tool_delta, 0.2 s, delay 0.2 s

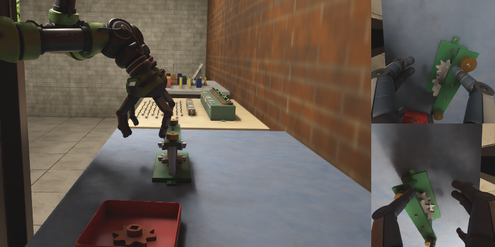R -97 193 913, 0 100 0, -99 0 15, 72, tips 0 -44 145, 12 44 147, -12 44 147. L -96 195 1087, 0 100 0, 98 0 20, 72, tips 0 45 145, 12 -45 146, -12 -45 146. Base. Camera 320, 0 18 98, 100 -2 0

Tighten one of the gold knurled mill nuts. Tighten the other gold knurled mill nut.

R465475501500500500501t500499500i500500500m500499499 L535525500500500500502t500502500i500500500m500500500 B500500500
